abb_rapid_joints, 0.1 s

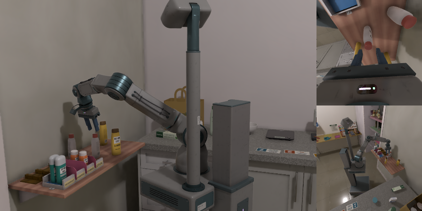R joints -62 52 -70 83 31 72 72, 601 159 1090, 8 -31 -95, 97 24 0, 41. Torso joints 572. Base. Camera -866 1088 1501, 71 -68 -17, -69 -72 -2
MoveAbsJ [-62.0,52.1,-69.5,82.6,31.1,72.0,71.5], vmax, fine, tool0;
g_MoveTo 40.8;
Set_torso [572.4];
Set_base [0.0,0.0,0.0];

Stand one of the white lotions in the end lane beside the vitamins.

MoveAbsJ [-62.1,52.2,-69.3,83.2,31.3,71.3,71.4], vmax, fine, tool0;
